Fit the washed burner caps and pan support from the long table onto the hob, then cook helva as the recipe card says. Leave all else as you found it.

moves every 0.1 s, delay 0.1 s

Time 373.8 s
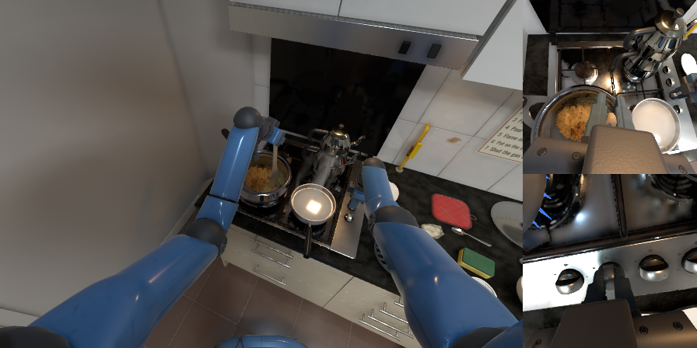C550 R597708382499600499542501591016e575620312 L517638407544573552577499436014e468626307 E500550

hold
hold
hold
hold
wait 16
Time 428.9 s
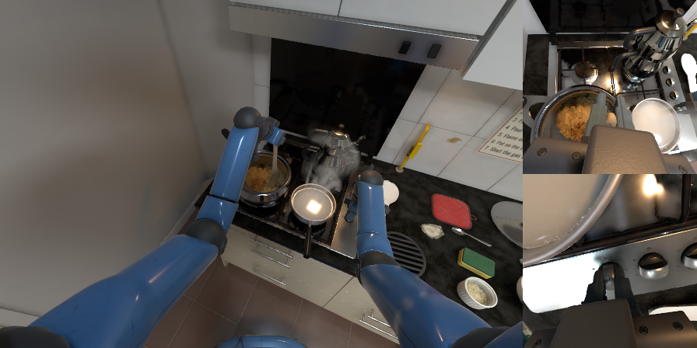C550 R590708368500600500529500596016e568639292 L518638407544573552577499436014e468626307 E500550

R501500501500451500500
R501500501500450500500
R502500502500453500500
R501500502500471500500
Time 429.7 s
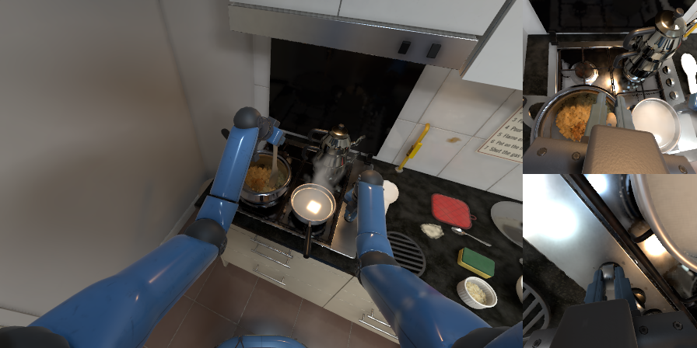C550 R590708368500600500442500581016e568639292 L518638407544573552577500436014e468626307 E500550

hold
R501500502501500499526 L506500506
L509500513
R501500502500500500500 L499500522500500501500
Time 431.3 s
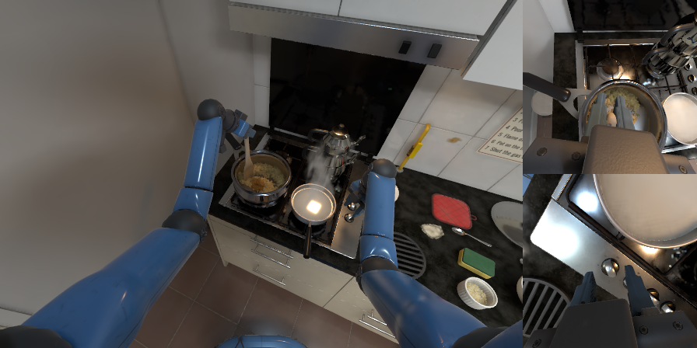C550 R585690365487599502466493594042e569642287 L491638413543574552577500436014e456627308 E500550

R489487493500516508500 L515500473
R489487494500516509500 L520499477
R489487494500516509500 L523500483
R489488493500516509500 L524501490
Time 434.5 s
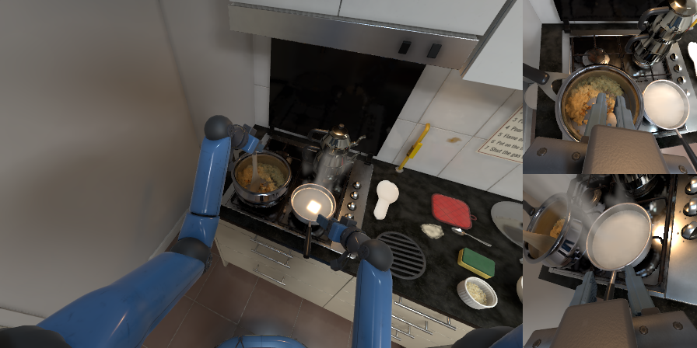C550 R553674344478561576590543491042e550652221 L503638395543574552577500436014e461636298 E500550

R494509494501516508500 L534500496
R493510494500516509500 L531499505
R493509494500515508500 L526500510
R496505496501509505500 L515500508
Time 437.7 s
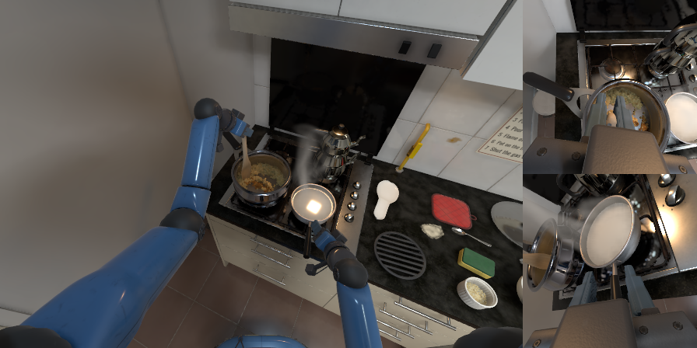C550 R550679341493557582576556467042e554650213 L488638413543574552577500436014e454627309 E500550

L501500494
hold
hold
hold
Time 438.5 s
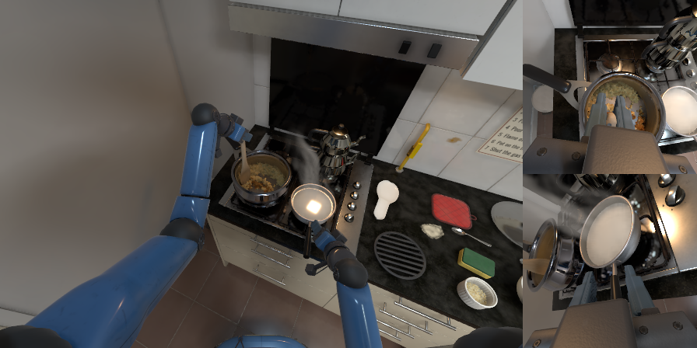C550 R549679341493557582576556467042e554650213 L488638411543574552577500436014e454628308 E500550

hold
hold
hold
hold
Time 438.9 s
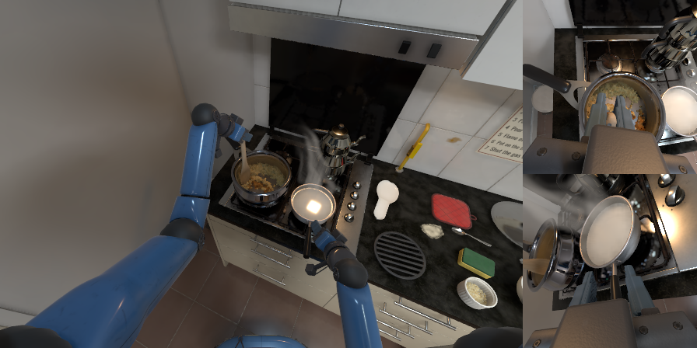C550 R549679341493557582576556467042e554650213 L488638410543574552577500436014e454628308 E500550

hold
hold
hold
hold
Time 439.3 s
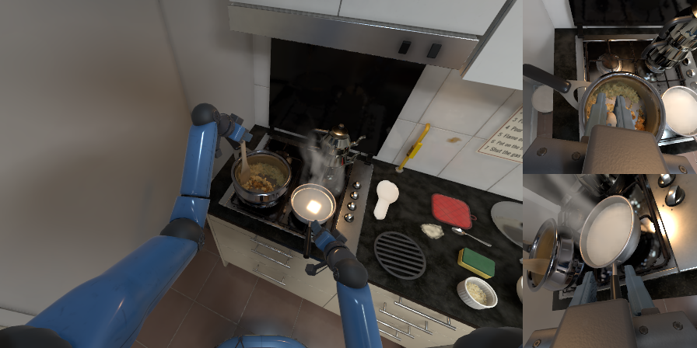C550 R549679341493557582576556467042e554650213 L488638411543574552577500436014e454628308 E500550

hold
hold
L506499485
L513499471
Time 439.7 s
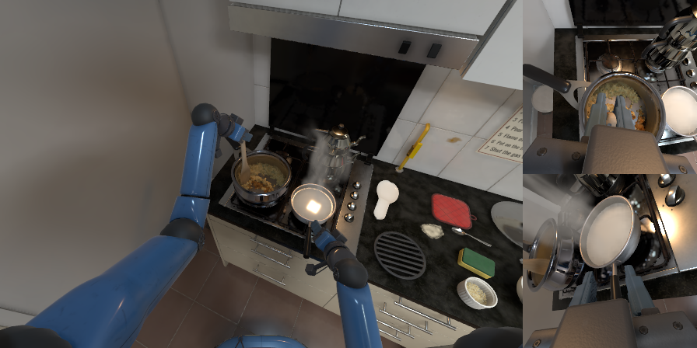C550 R549679341493557582576556467042e554650213 L488638410543574552577500436014e454629306 E500550

L520500467
L526499470
L532499476
L535500483
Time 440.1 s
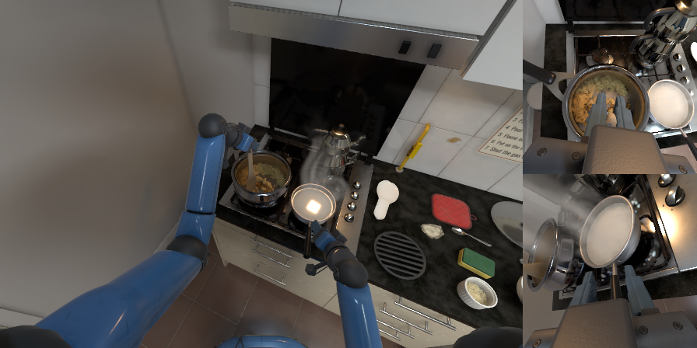C550 R549679341493557582576556467042e554650214 L498638397543574552577500436014e459636298 E500550

L535501490
L534500497
L531499506
L527500513
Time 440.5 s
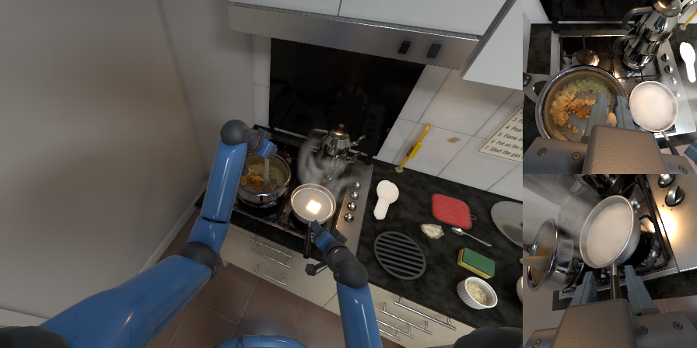C550 R549679341493557582576556467042e554650213 L513638393543574552577500436014e466634298 E500550

L520499520
L512499525
L503499530
L495499532
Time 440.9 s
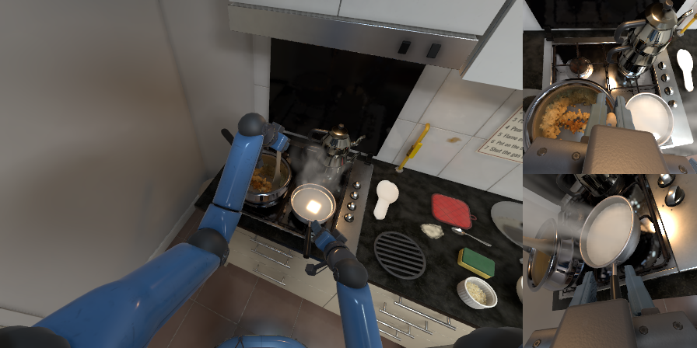C550 R549679341493557582576556467042e554650213 L521638403543574551576500436014e469626306 E500550

L487499533
L479499532
L472499527
L468499522
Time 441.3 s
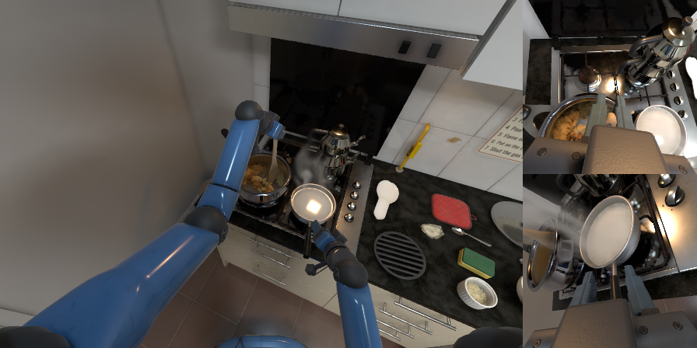C550 R549679341493557582576556467042e554650213 L515638417543574552576500436014e466617314 E500550

L466499516
L465499509
L467500501
L471500493
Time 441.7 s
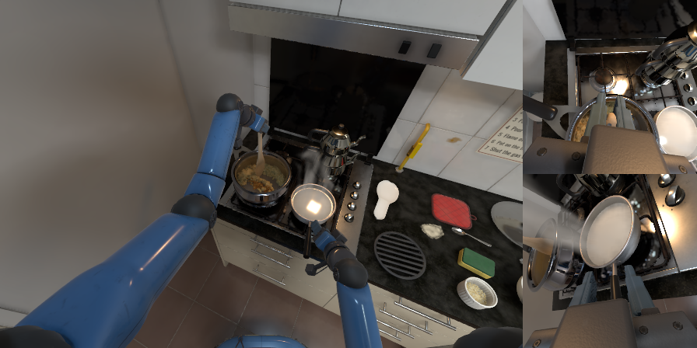C550 R549679341493557582576556467042e554650213 L498638423543574552577500436014e459617316 E500550

L477499485
L483499479
L493500474
L501500472
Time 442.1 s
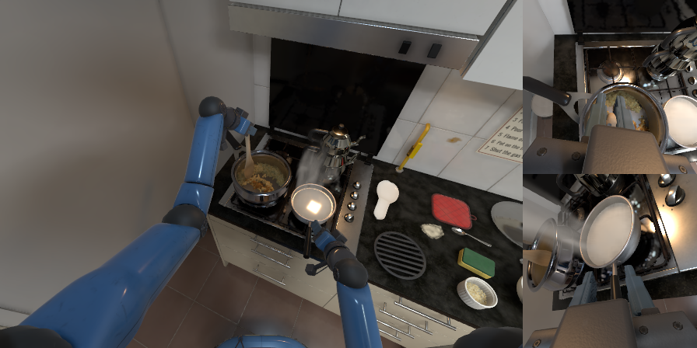C550 R550679341493557582576556467042e554650213 L491638414543574552577500436014e455625310 E500550

L509500473
L515500474
L520500478
L523500483
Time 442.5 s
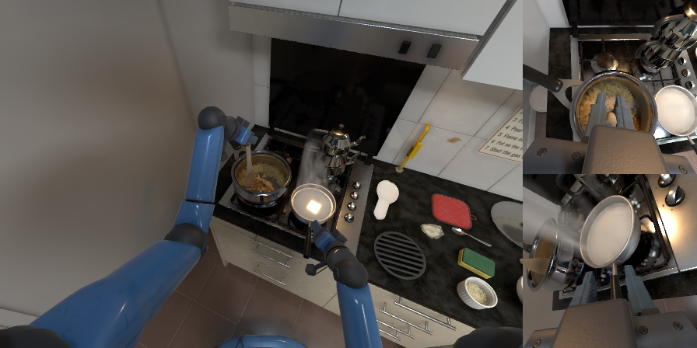C550 R549679341493557582576556467042e554650213 L496638403543574552577500436014e458632303 E500550

L524500489
L523500495
L519500501
L515499505
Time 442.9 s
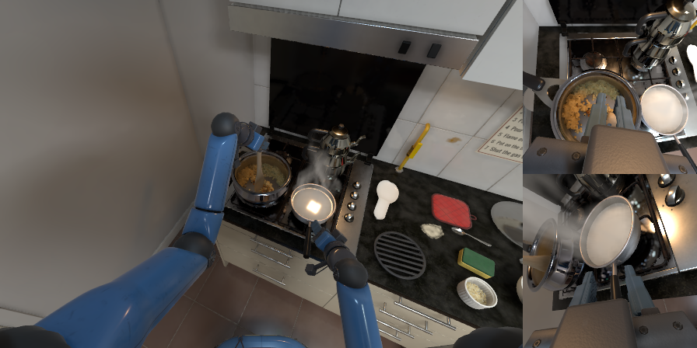C550 R549679341493557582576556467042e554650213 L505638400543574552577500436014e462632302 E500550

L511499509
L507500510
L504499510
L501499510
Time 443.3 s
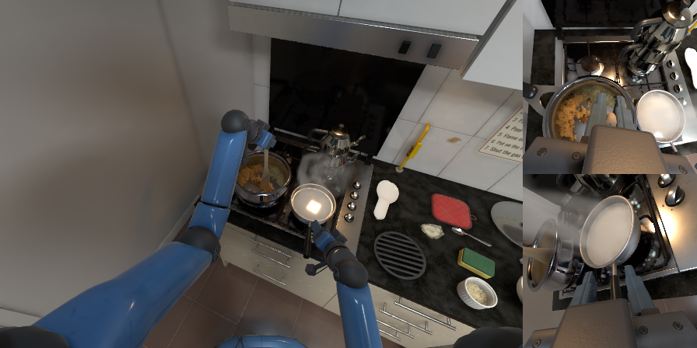C550 R549679341493557582576556467042e554650213 L510638404543574552577500436014e464629305 E500550

L499499511
L498500510
L497500510
L496499511
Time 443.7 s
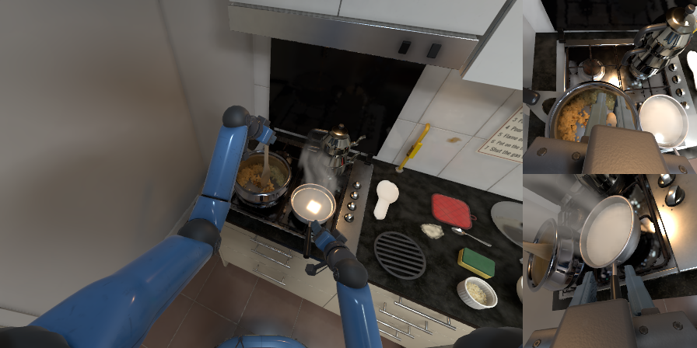C550 R549679341493557582576556467042e554650213 L509638409543574552577500436014e464626308 E500550

L493499512
L490500513
L486499513
L483499510
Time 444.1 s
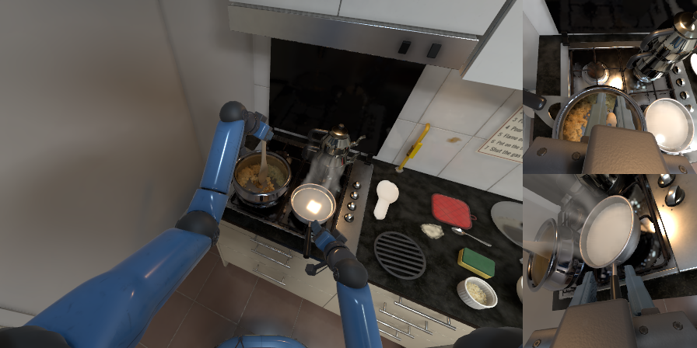C550 R549679341493557582576556467042e554650213 L506638414543574552577500436014e462622311 E500550

L480499507
L479500503
L478500497
L480500491
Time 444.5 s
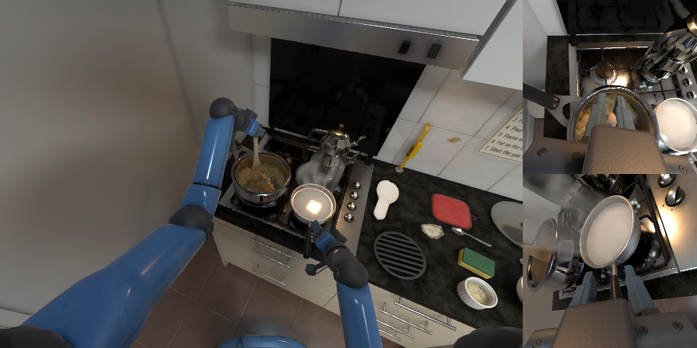C550 R549679341493557582576556467042e554650213 L496638416543574552577500436014e458623312 E500550

L485499485
L491500479
L499500474
L506499472
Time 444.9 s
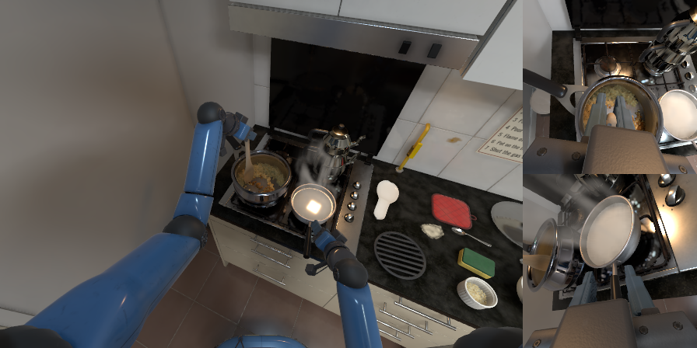C550 R550679341493557582576556467042e554650213 L492638409543574552577500436014e456629306 E500550

L515499471
L522500472
L528500477
L532500482
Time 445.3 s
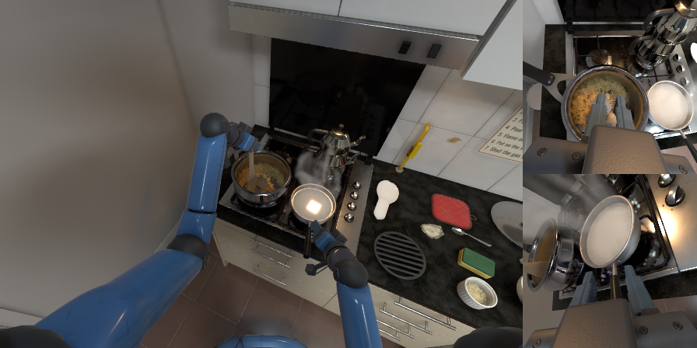C550 R549679341493557582576556467042e554650213 L499638397543574552577500436014e459635299 E500550

L534500489
L534500496
L531499505
L526500512
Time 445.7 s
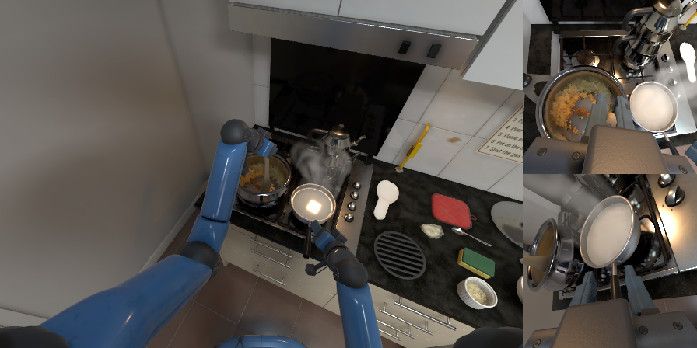C550 R549679341493557582576556467042e554650213 L513638393543574552577500436014e466634298 E500550

L520499519
L513499525
L504499530
L496499532
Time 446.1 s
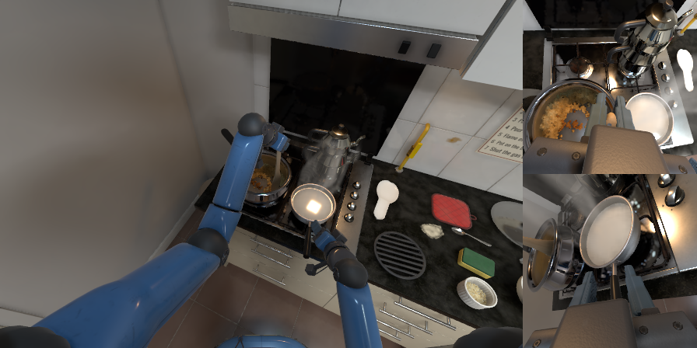C550 R549679341493557582576556467042e554650213 L521638405543574552577500436014e469626306 E500550

L487499533
L479499532
L472499528
L468499523
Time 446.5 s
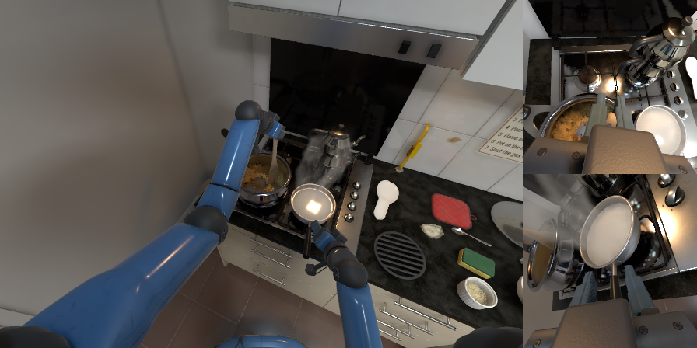C550 R549679341493557582576556467042e554650213 L515638417543574551576500436014e466617314 E500550

L465499517
L464499510
L465499502
L468500495
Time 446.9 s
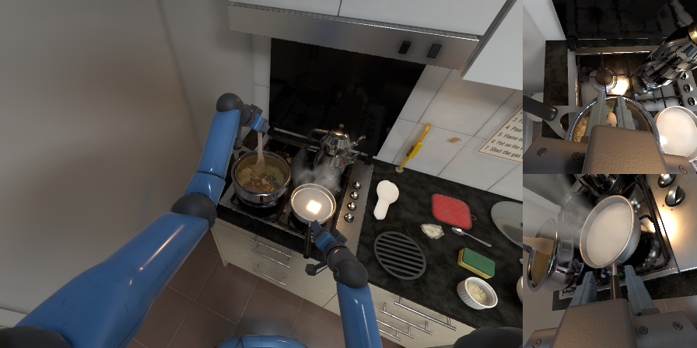C550 R549679341493557582576556467042e554650213 L500638423544574552577500436014e459616317 E500550

L474500486
L480500479
L487500474
L494500472
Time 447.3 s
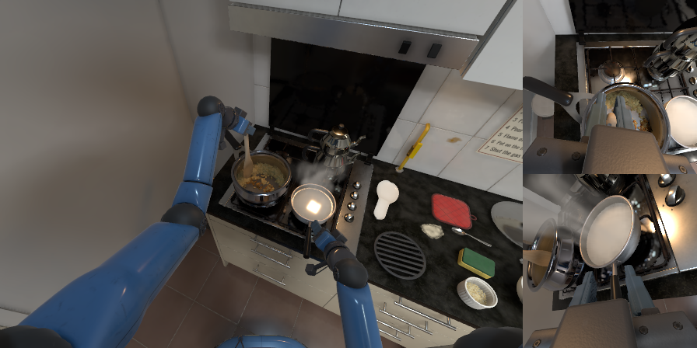C550 R549679341493557582576556467042e554650213 L489638417543574552577500436014e454625311 E500550

L499500482
L501500494
hold
L501500500
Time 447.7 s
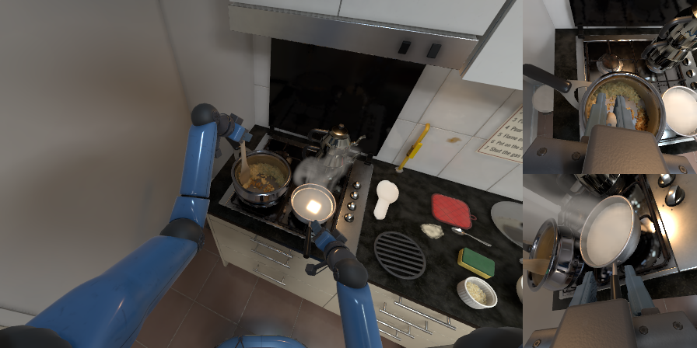C550 R549679341493557582576556467042e554650214 L488638411543574552577500436014e454628308 E500550

hold
hold
hold
hold
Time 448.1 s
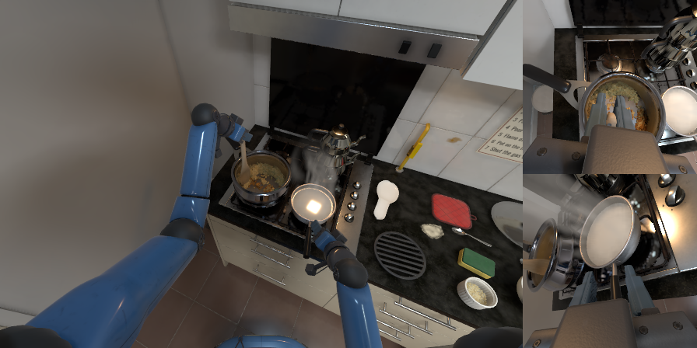C550 R549679341493557582576556467042e554650213 L488638410543574552577500436014e454628308 E500550

hold
hold
hold
hold
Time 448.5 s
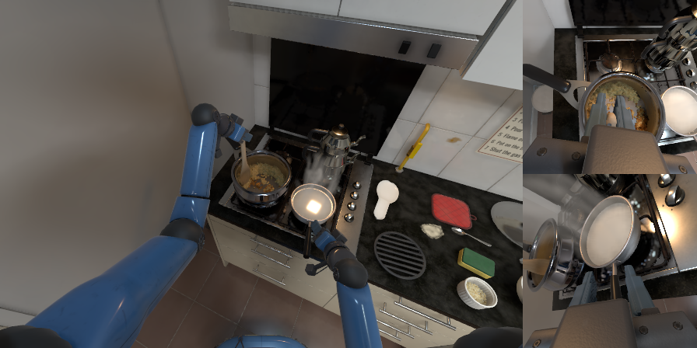C550 R549679341493557582576556467042e554650213 L488638410543574552577500436014e454628308 E500550

hold
hold
hold
hold
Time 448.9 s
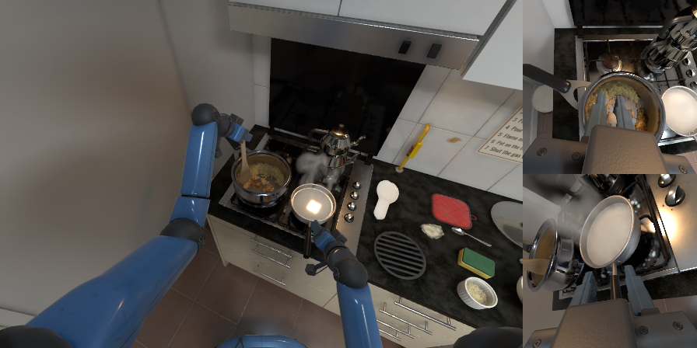C550 R549679341493557582576556467042e554650213 L488638410543574552577500436014e454628308 E500550

hold
hold
hold
L505499485501500499500
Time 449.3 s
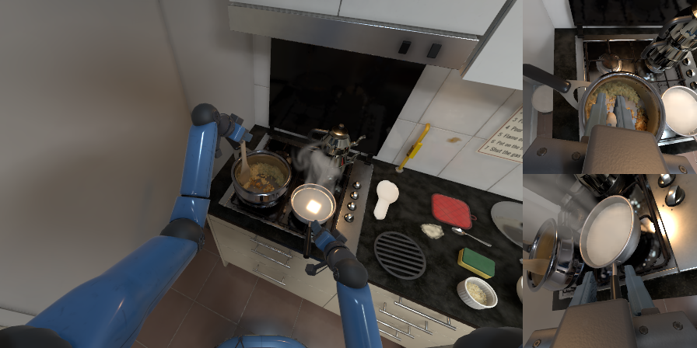C550 R549679341493557582576556467042e554650213 L488638410543574552577500436014e454628308 E500550

L512499470
L520500467
L526499470
L532499476
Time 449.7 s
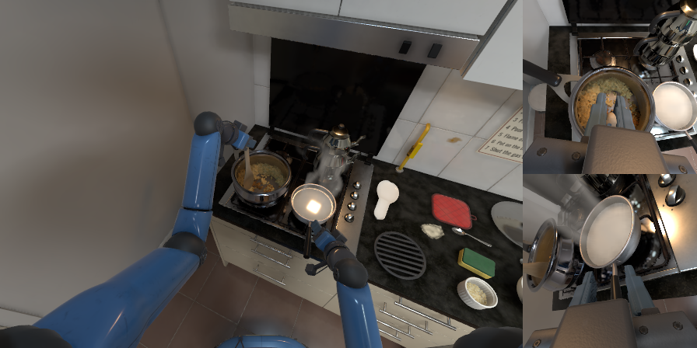C550 R550679341493557582576556467042e554650213 L495638399544573553577500436014e457635299 E500550

L534500482
L535501490
L534500498
L531500506
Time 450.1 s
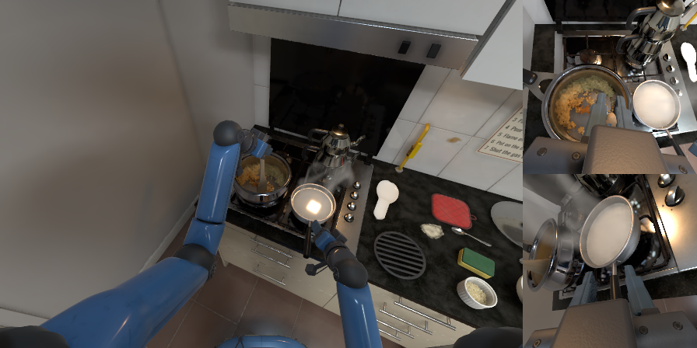C550 R549679341493557582576556467042e554650213 L509638392544573552577500436014e464636297 E500550

L527499513
L520499520
L513499525
L504499530
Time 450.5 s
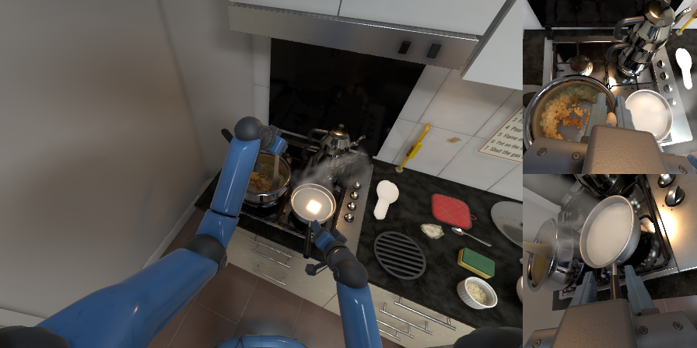C550 R549679341493557582576556467042e554650213 L521638401544573552577500436014e469629303 E500550

L495500532
L486499533
L478499531
L472499528
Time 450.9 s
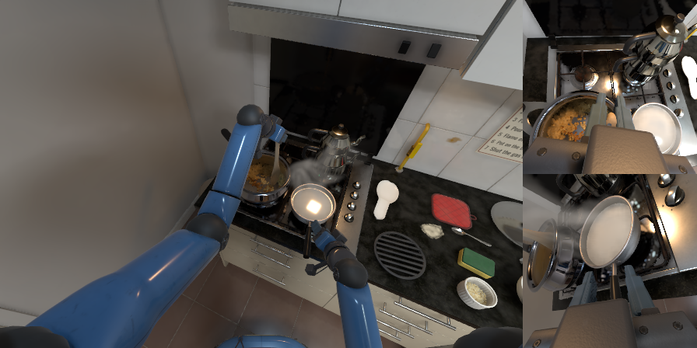C550 R549679341493557582576556467042e554650213 L517638413544573552576500436014e467620312 E500550

L469500523
L466500516
L465499509
L467499500
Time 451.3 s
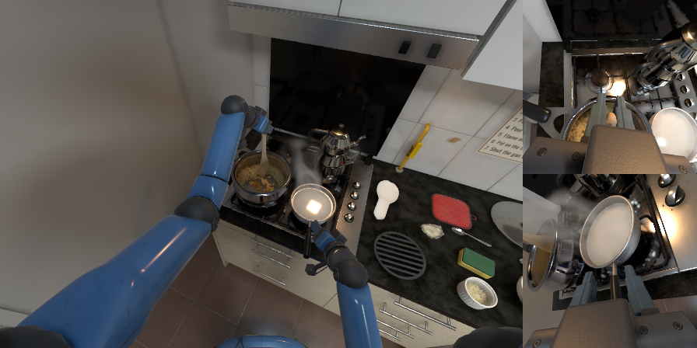C550 R549679341493557582576556467042e554650213 L503638422544573552577500436014e461616316 E500550

L471499492
L477500485
L484500480
L493500475
